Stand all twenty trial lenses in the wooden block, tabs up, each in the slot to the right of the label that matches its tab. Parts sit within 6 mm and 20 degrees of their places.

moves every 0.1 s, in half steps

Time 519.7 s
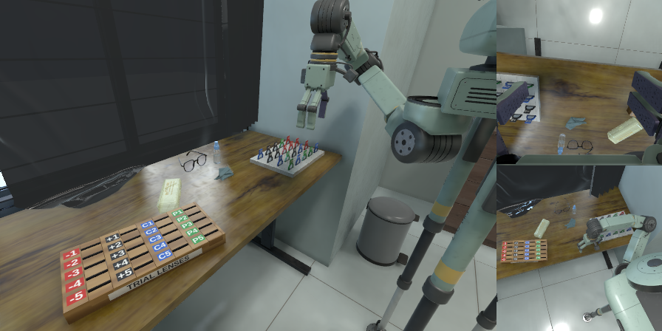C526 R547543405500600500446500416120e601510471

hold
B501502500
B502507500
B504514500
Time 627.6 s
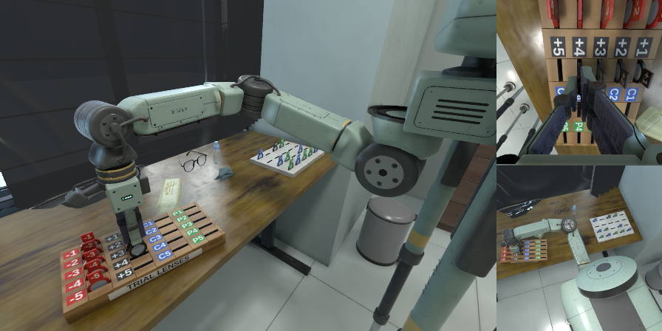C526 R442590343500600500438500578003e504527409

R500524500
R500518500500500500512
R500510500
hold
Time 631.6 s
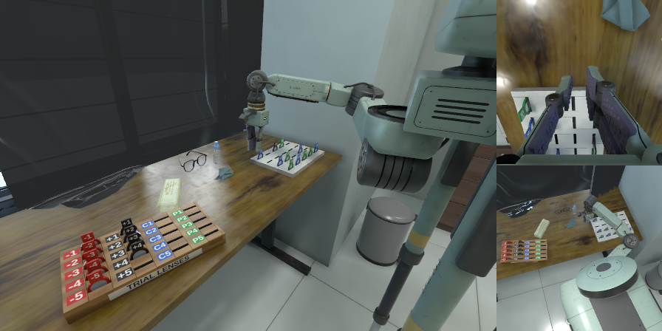C526 R510584466500600500423500564018e596535445

R553500596500496500500
R553500596
R552500595
R552500595
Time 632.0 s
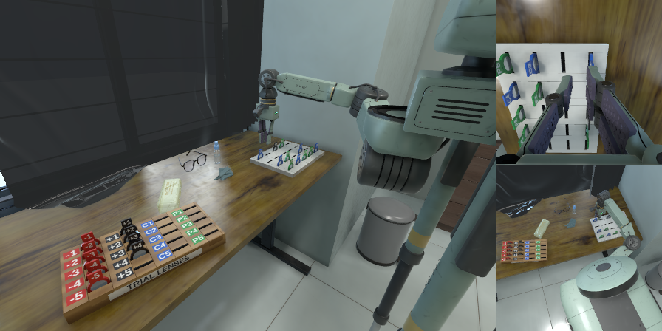C526 R522584488500600499422500563018e600536444

R549502594
R547504590
R543510581
R534518564
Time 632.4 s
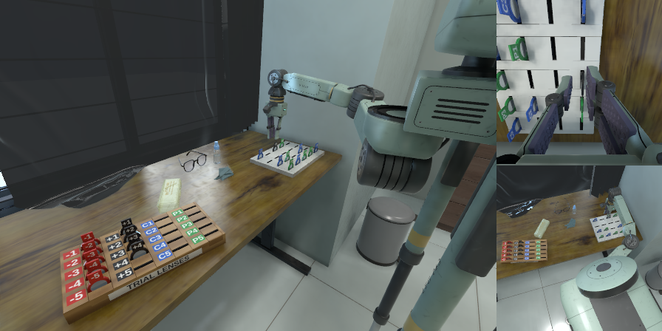C526 R532586506500600499422500563018e597537445

R522522542
R509522522
R502514508
R498504501
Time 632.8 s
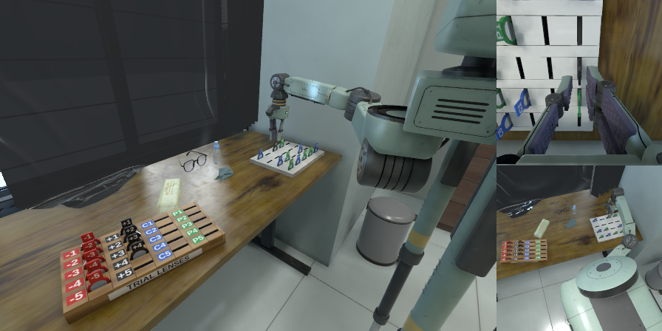C526 R535590511500600499422500563018e596539445

hold
hold
R500512500
R500526500502500499500
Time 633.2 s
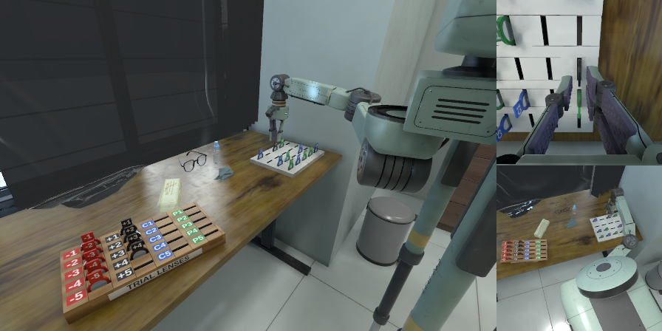C526 R535592511500600500422500563018e596540445

R500528500
R498522501500500500482
R500514500
R500510500
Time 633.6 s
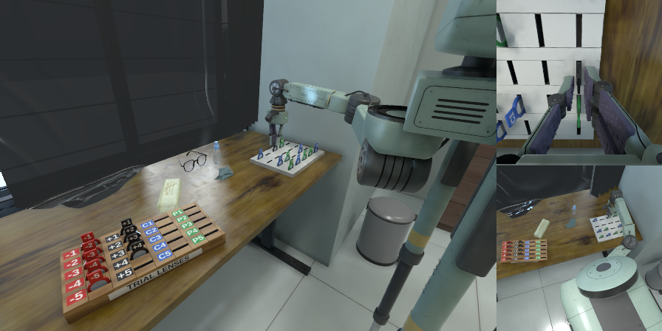C526 R535596511500600500422500563009e597542445

hold
hold
hold
hold
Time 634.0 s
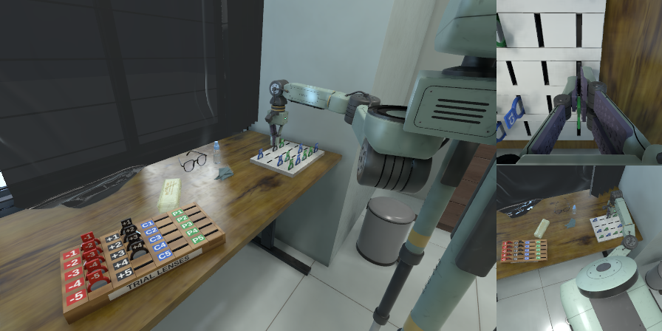C526 R535596511500600500422500563003e597542445

hold
R500476500
R499448498
R493424488
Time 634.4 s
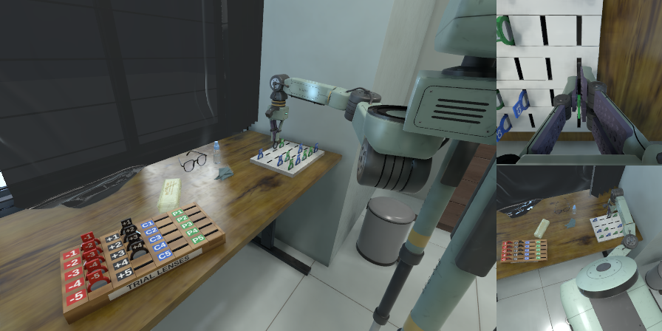C526 R534589510500600500422500563003e596540445

R486414473
R474426446
R464452422
R455476411
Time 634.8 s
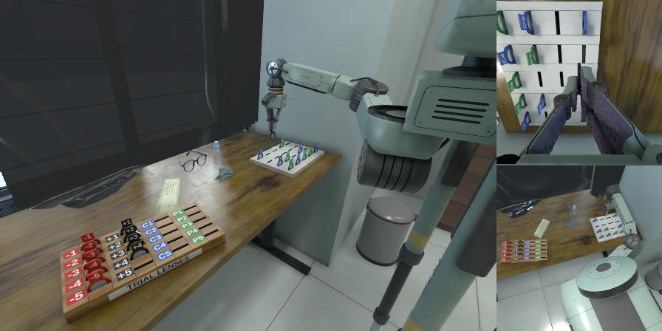C526 R528575497500600501422499563003e598532443

R452490403498502501500
R450500400
R451502402498504501500e496502502
R451502402
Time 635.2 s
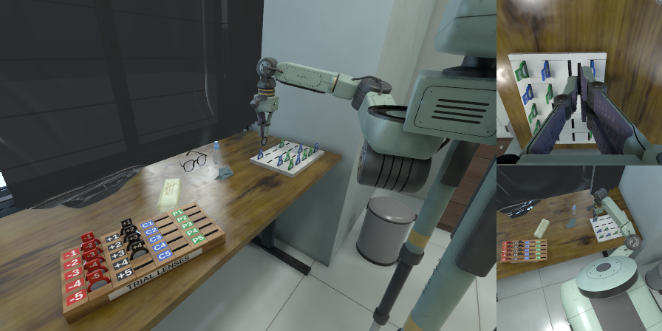C526 R517574475500600501423499564003e600530443

R451502402498504501500
R451500402498506501500
R449502403497506499500
R449502403497506499500
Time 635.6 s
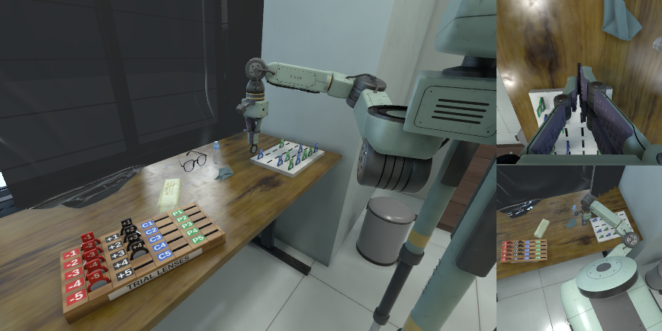C526 R506574454501600501426500567003e595528443

R451502402498506501500
R452500401498508501500
R451500403498508501500
R449500403498506501500
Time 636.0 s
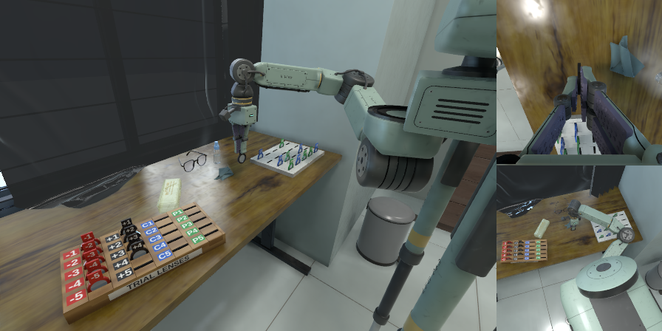C526 R496574435500600501430500571003e585525444

R451500403498506501500
R451500402498506501500
R451502402498506501500
R451502402500506500500
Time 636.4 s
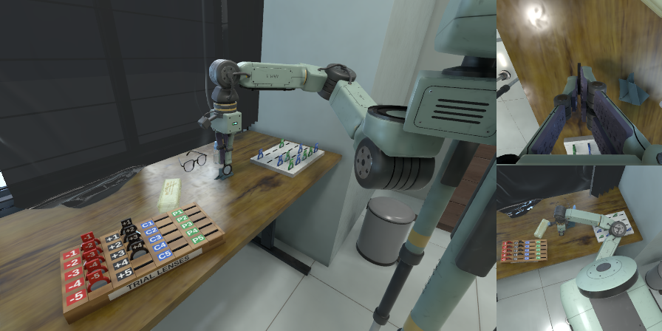C526 R484575410500600500433500575003e570521443

R451500403500506500500
R451500403498506501500
R451500402498506501500e413492476
R451500406e407518479
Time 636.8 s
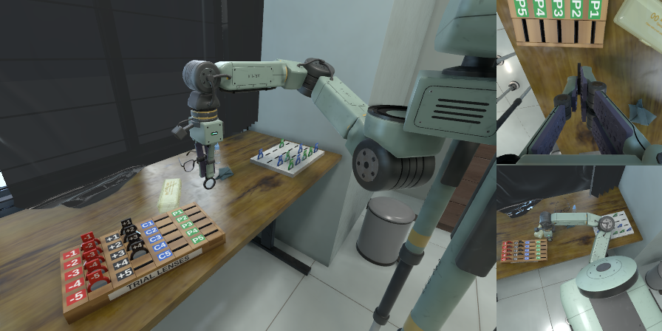C526 R473575389501600500437500577003e551517439

R449500403498504501500e404520472
R451502402e412504461
R451500402e415492450
R451498402e418490444
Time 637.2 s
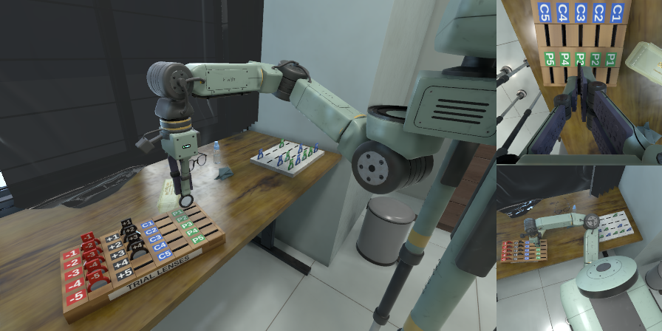C526 R462575367501600500438501578003e531519430

R451500403e421494440
R452502405e426498437
R452502405e428500432
R459504418e441504439
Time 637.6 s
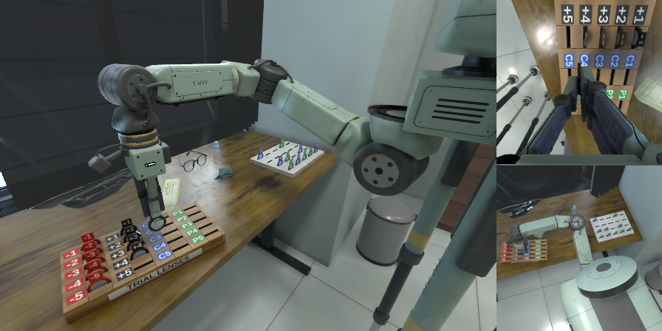C526 R452575346501600500438501578003e514518415

R466508432
R476512454
R483514473
R493510488
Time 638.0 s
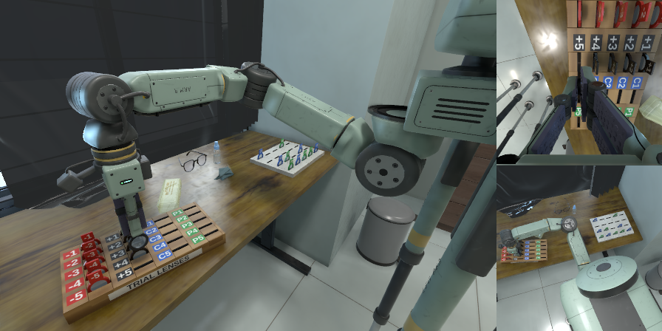C526 R447578337500600500438500578003e506520406

R498504496
hold
hold
R500520500
R500540500
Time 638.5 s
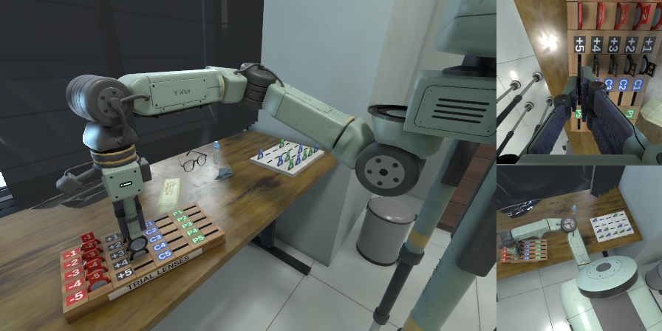C526 R447579337500600500438500578003e505521406

R500546500
R500544500501502502500
R501538502
R500532500500500500500
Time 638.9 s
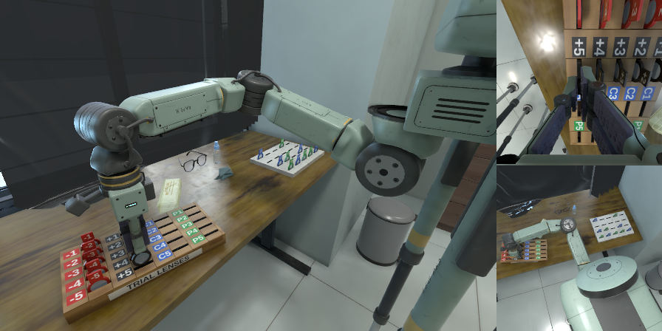C526 R447588337500600500439500579003e504525407

R500524500
R500516500500500500512
R500508500
R500504500
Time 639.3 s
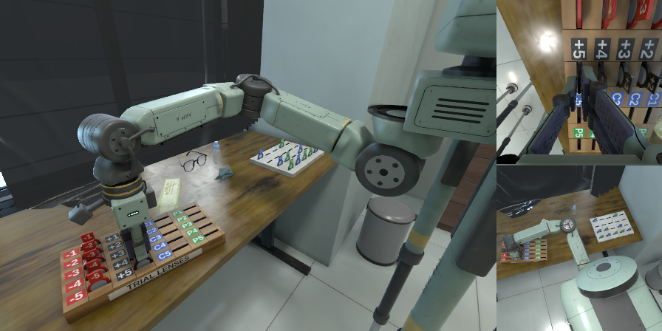C526 R447593337500600500438500579009e504526407

hold
hold
hold
hold
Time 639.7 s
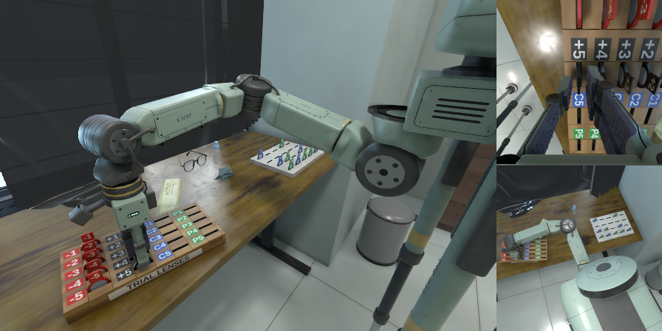C526 R447593337500600500438500579018e504527407

hold
hold
hold
hold
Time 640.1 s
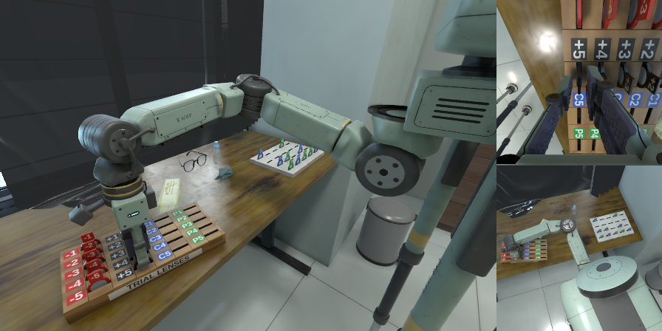C526 R447593337500600500438500579018e504526407

hold
hold
R501496502
R505478506
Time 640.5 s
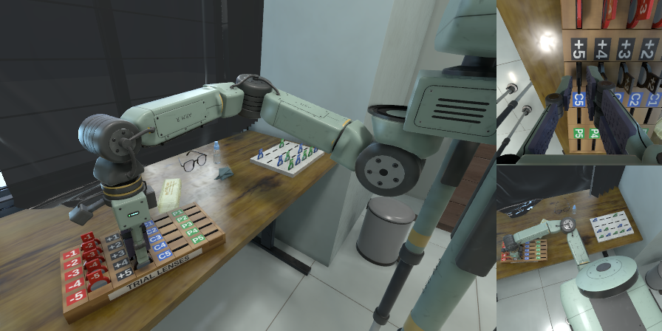C526 R447593337500600500438500579018e504526407

R513462516
R530462545
R550470573
R560484588
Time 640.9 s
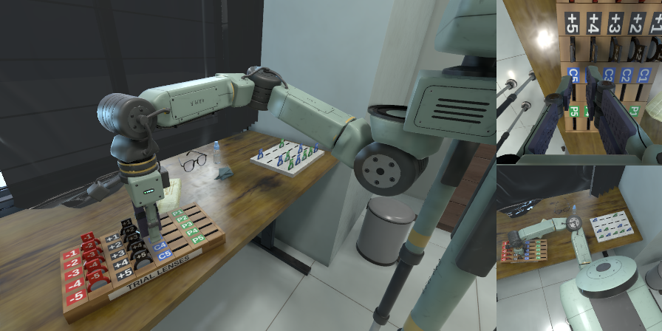C526 R454585347499600500438500579018e512522416

R562496587
R564500591501498497500
R564500591501496497500
R564500591500496500500
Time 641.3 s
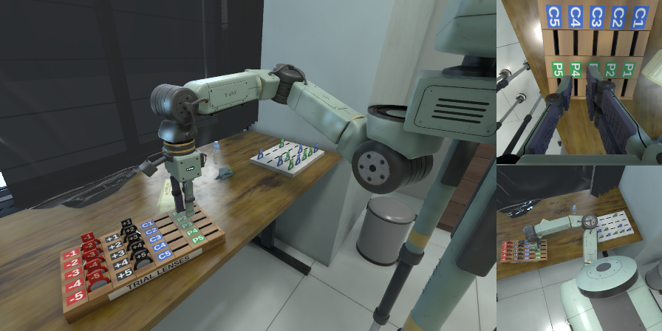C526 R467584366500600500437500578018e531521431

R562500592500496500500
R562500592501496497500
R563502589501494497500
R564500591501494497500
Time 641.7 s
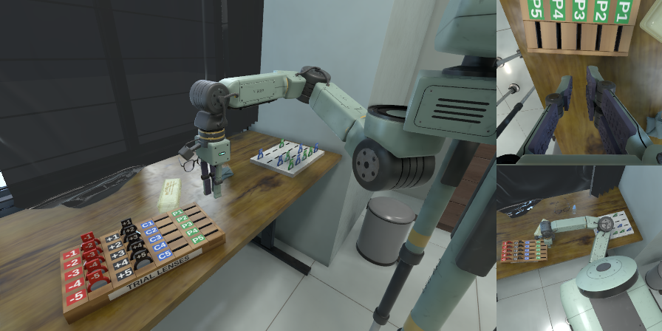C526 R481584386499600500435500576018e553523441

R565500593501494497500
R561500590500494500500
R561500590500494500500
R564500591502494499500e599526504
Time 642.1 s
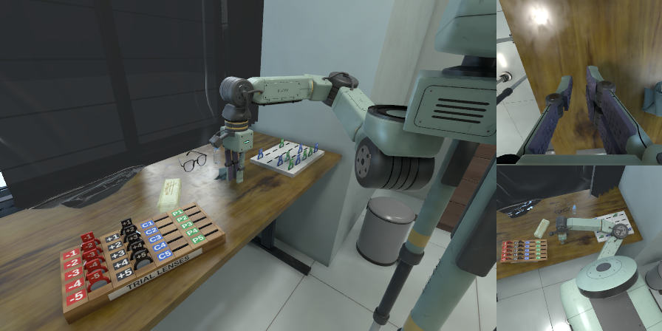C526 R495584406499600500431500573018e577527445

R564500591502494499500
R562500592501494497500
R562500592501494497500
R564500591500494500500
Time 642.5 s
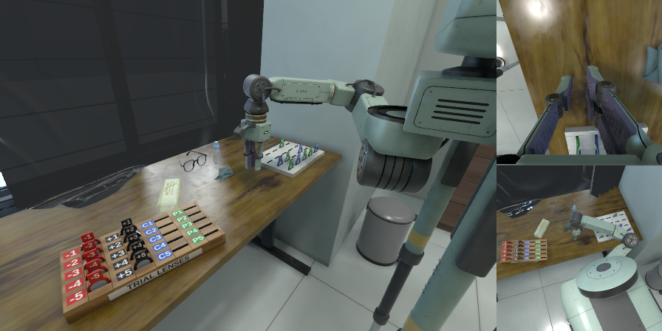C526 R509584427500600500428500569018e598533444

R561500590500494500500
R560500588502494499500
R560500588502494499500
R562500592502494499500
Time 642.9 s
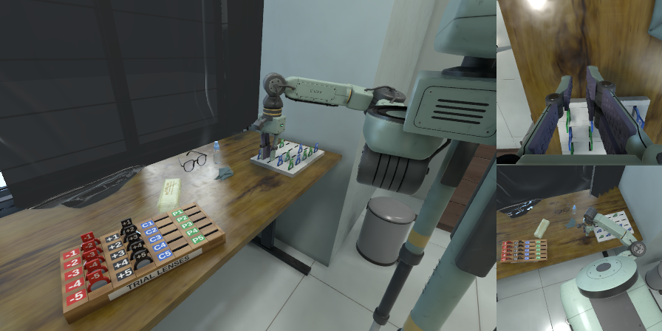C526 R523584446499600500425500566018e612537439

R562500592502496499500
R563500589502496499500
R562500587e531490481
R561500590502498499500e524472481
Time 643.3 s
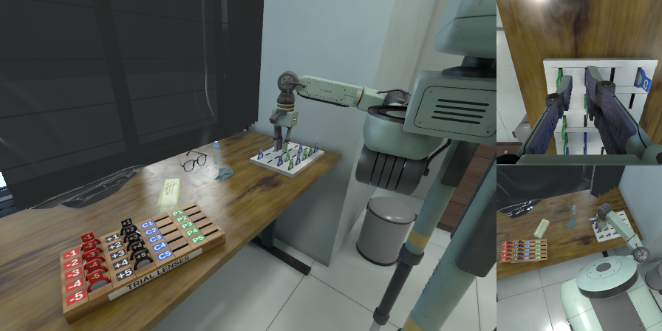C526 R537584466500600500423500563018e621538435

R562498592
R561498590
R565500593
R563504589
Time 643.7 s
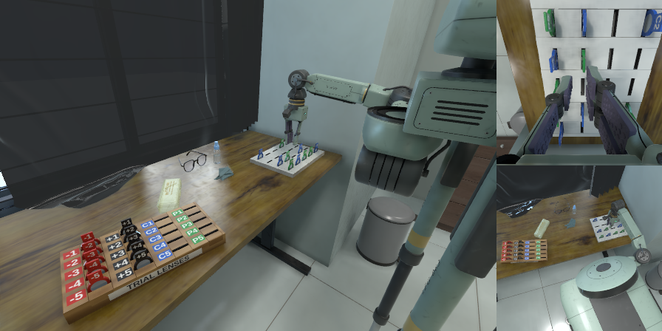C526 R551584486500600500422500563018e623536433

R560506588
R549512576
R542518564
R526522541
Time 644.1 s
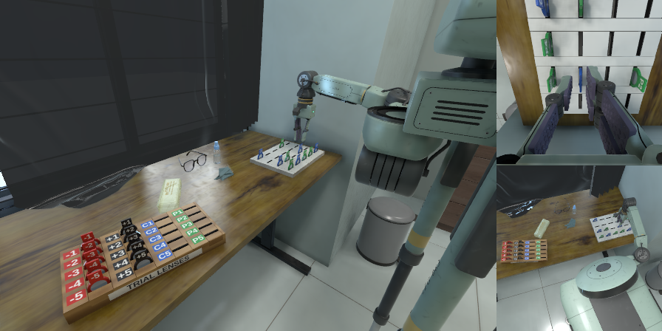C526 R563587503500600500422500563018e621538435

R511522521
R503514510
R499506503
hold
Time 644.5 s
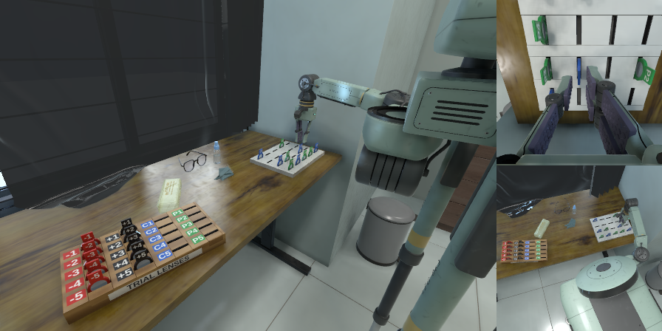C526 R564590506500600500422500563018e620539436

hold
R500512500500498500500
R500526500
R500528500498500501500
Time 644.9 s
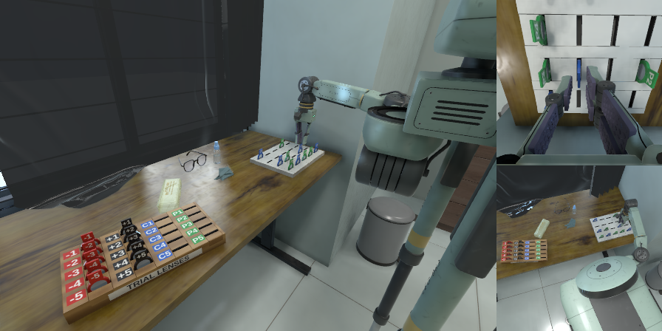C526 R564593506500600500422500562018e620541436

R500522500498500501482
R500514500500500500500
R500510500
hold
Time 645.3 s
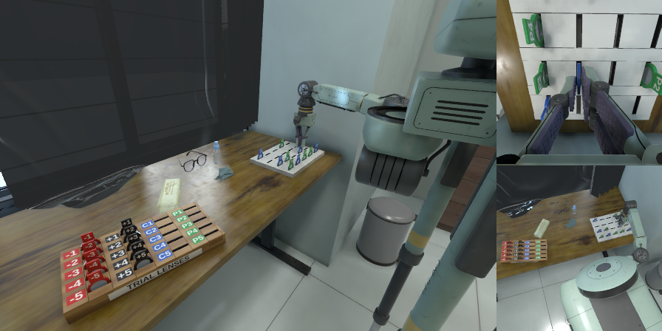C526 R564596506500600500422500562008e621543436

hold
R500478500
R499452498
R493426490
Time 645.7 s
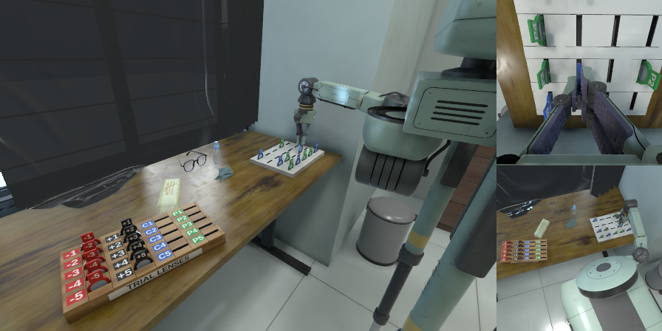C526 R564591506500600500422500562003e620540436

R483414480
R462426459
R442446438
R432474427
